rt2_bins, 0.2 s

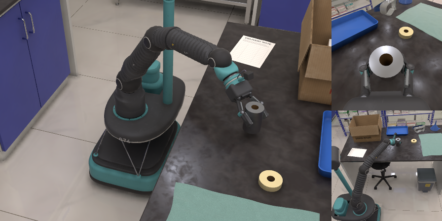R 548 647 82, 53 68 -50, 79 -62 0, 58. Camera 1747 711 1082, -73 -23 -64, -30 95 1

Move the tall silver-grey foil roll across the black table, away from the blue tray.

0 128 127 128 128 128 128 127
